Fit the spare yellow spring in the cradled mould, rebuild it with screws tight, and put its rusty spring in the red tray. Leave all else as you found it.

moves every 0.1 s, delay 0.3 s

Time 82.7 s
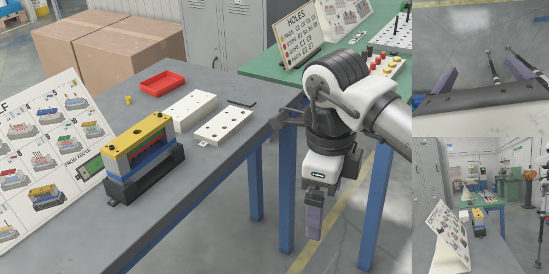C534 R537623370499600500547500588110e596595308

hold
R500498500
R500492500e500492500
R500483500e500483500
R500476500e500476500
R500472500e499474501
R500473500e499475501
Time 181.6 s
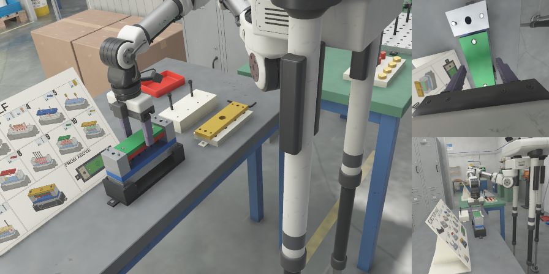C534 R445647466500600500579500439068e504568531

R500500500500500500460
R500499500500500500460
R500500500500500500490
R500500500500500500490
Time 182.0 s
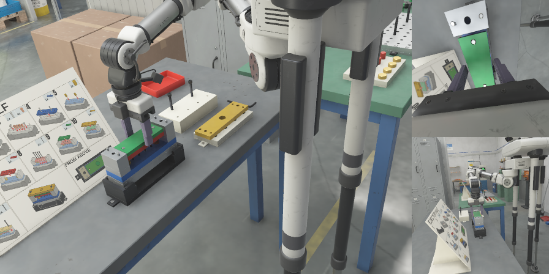C534 R445647466500600500580500439060e504568531

R500500500500500500490
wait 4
R500491500
R501482502
R507473509
R516471517
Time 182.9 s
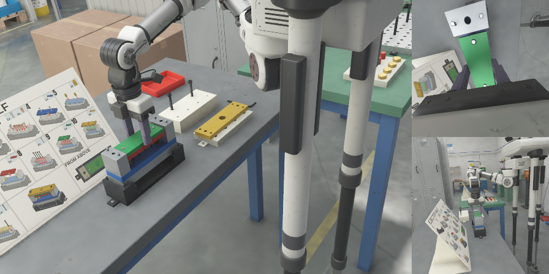C534 R445647466500600500580500439049e504568531

R527479529
R535491538
R538499542
R539501543500500500500
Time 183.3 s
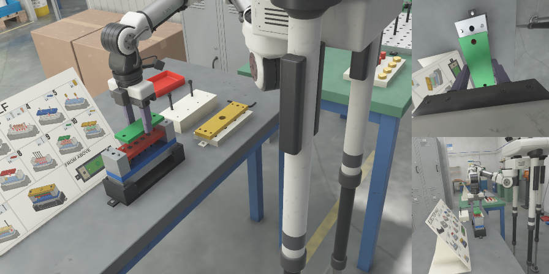C534 R448637469500600500580500439049e511564532

R539501543
R539500542
R539500542
R539500542
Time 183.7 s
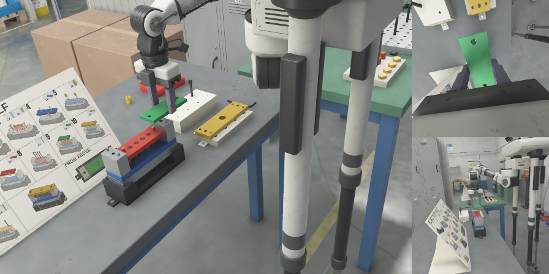C534 R463635484500600500580500439049e538566535

R539499542
R538501542
R536509540
R532520535
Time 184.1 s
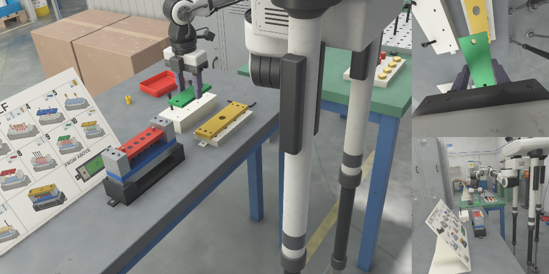C534 R480636501500600499580500439049e566571529

R521536523
R509549511
R501555503
R499551500e495528506
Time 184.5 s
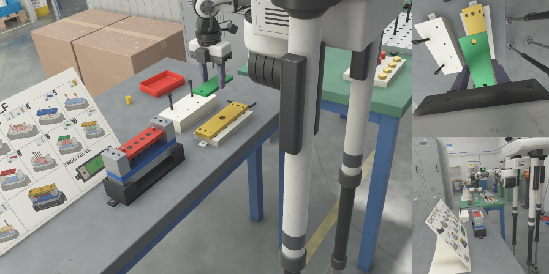C534 R495639517500600499580500439049e585578519

R499538499
R500525499
R500514499
R500508499500500500517
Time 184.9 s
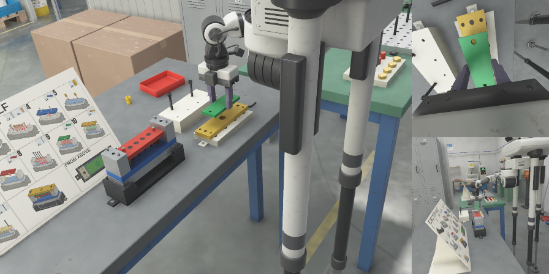C534 R497660519500600500580500440049e587588519

R500503500
hold
hold
hold
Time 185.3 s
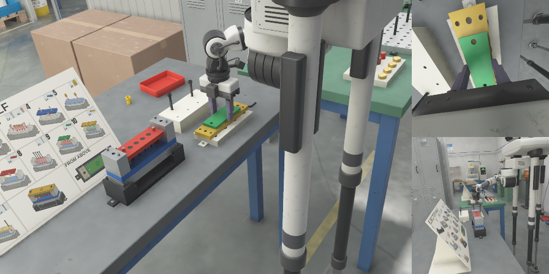C534 R497668519500600500580500439050e586592520

hold
hold
hold
R500492500
R500483500
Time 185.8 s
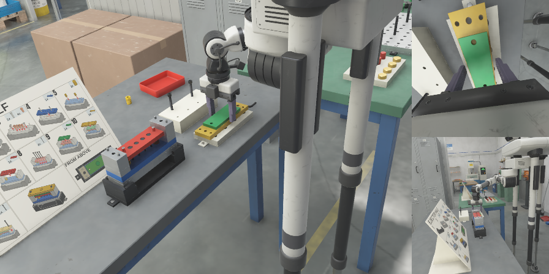C534 R497668519500600500580500439066e586593520

R500467500
R500455500
R499448499e503476495
R496448496
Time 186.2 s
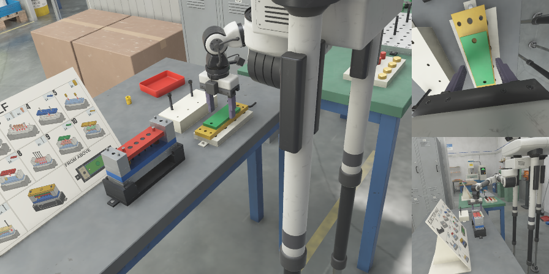C534 R497663519500600500580500439066e587591520

R486455485
R476464475
R468480465
R464492461
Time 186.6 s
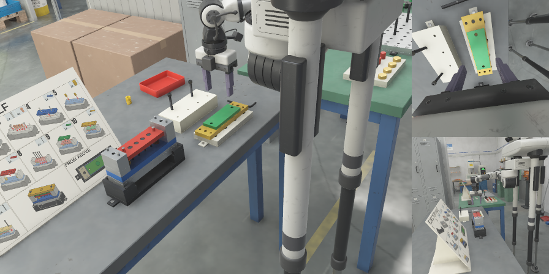C534 R496643518500600500580500439066e587581518

R462499459
R462500459
R463500459
R462500459
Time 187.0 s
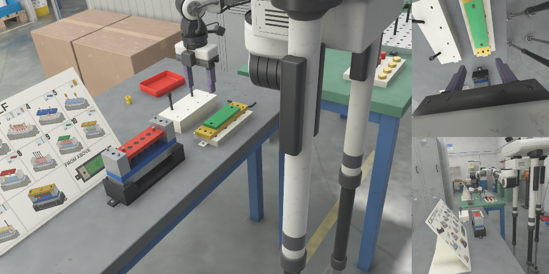C534 R485635506500600500580500439066e573573526

R462500459
R462500458
R463500459
R463500460
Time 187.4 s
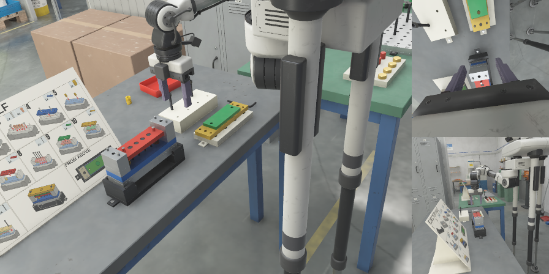C534 R469635490500600500579500439066e547568534

R466505463
R470511467
R482516480
R493517492
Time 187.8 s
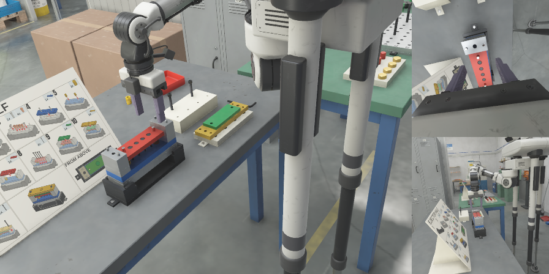C534 R451636472501600500579500439066e520564533

R500511500
hold
hold
R500500500
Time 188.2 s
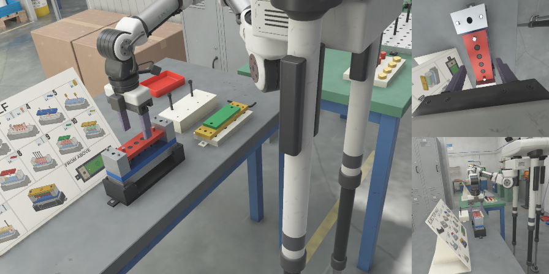C534 R445642465500600500579500439066e505565530

R500501500
R500505500
R500510500
R500515500
R500517500
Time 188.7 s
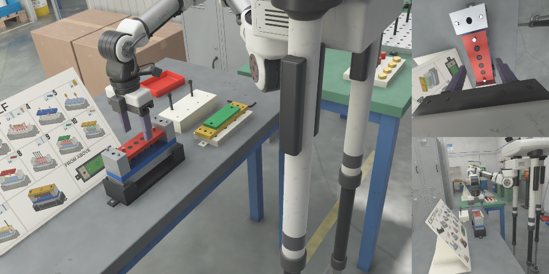C534 R445642465500600500580500439066e505566531

R500514500
R500510500
R500505500
hold
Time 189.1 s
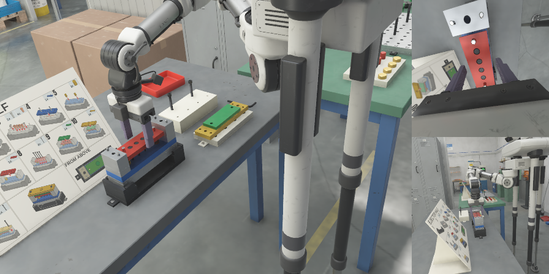C534 R445649466500600500580500439066e503568531

hold
R500500500500500500460
R500500500500500500460
R500500500500500500460
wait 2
R500500500500500500460
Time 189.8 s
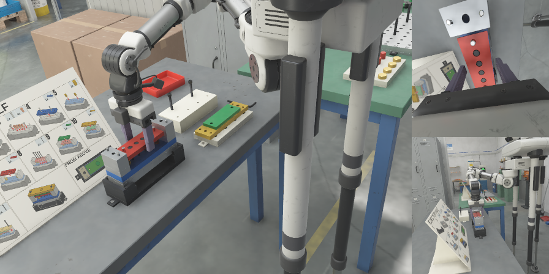C534 R445650465500600500580500439066e503570531

R500500500500500500490
R500500500500500500490
R500500500500500500490
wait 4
R500492500
R500482500
R500466500
R500453500e510485499
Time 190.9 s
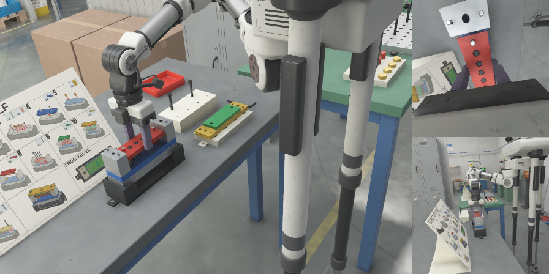C534 R445650465500600500580500439050e503570531

R500445500e508496502
R500444500e505497501
R501445501
R502447505
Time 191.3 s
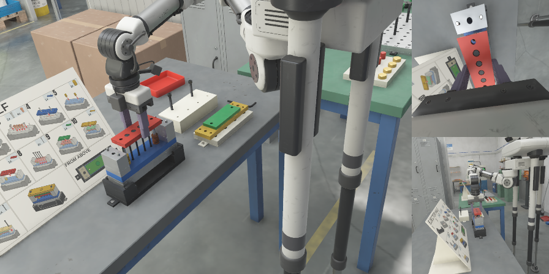C534 R445641465500600500580500439050e506565531

R505460520
R509475538
R511489550500500500500
R512497554
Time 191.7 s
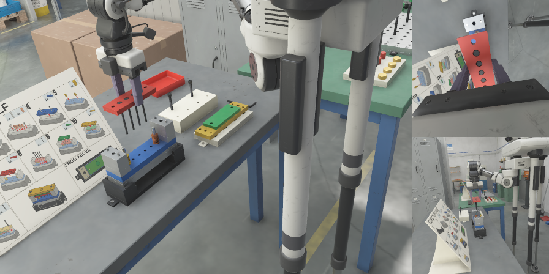C534 R445618466500600500580500439050e509561530

R512500554e543508507
R513500555e542506504
R513499555
R512499554
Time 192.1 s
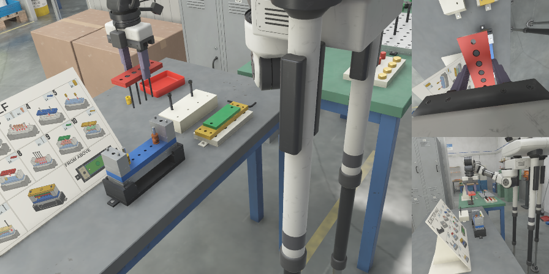C534 R449609484500600500580500440050e524564534

R512500554
R512500554e526508500
R512500554e525501497
R512500554e521501497
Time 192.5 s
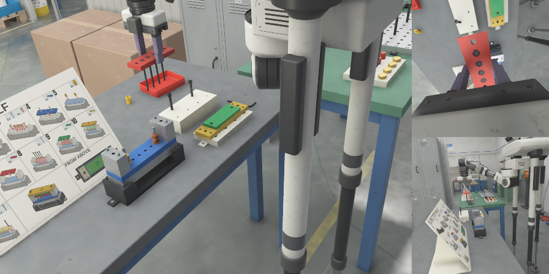C534 R455609506500600500580500440050e540568535

R512504553e517504498
R511512549e515497496
R508528536e513500497
R505542522
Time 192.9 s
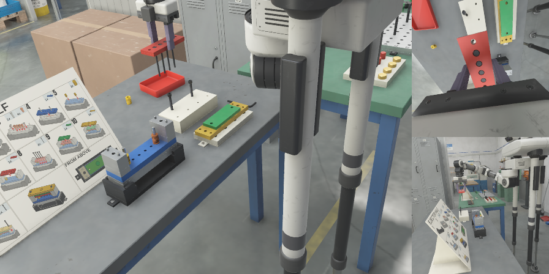C534 R461610528500600500580500440050e550570534

R501552509
R499554502
R499551499
R500546499
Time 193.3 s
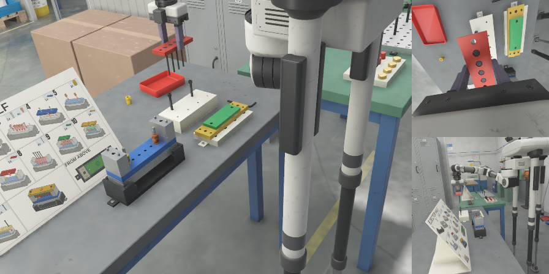C534 R465617543500600500580500439050e555572533

R500535499
R500524500
R500516500
R500513499
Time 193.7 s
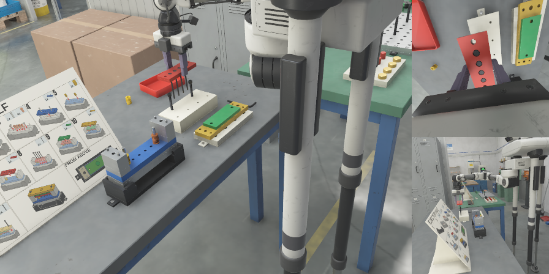C534 R465641544500600500580500440050e555582535

R500510499
R500506500
R500503500
hold
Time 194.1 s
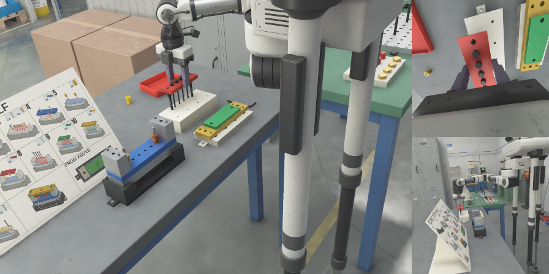C534 R465650544500600500580500440050e555586535

hold
R500501500500500500514
hold
hold
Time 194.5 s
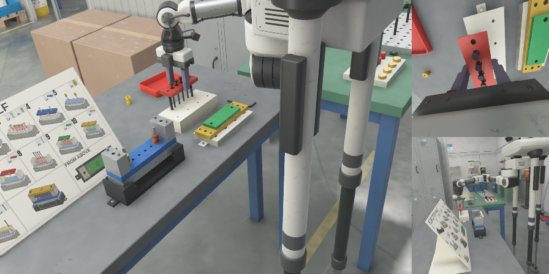C534 R465652544500600500580500440050e555587535

hold
hold
hold
R500495500
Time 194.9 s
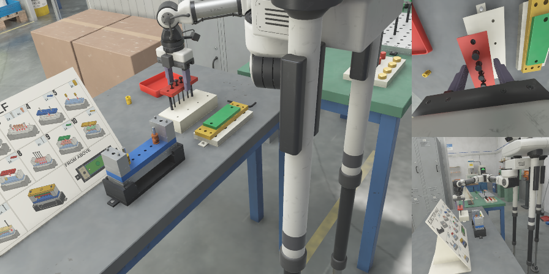C534 R465652544500600500580500440064e555587535

R500487500
R500473499
R500458497
R498457485500500500495
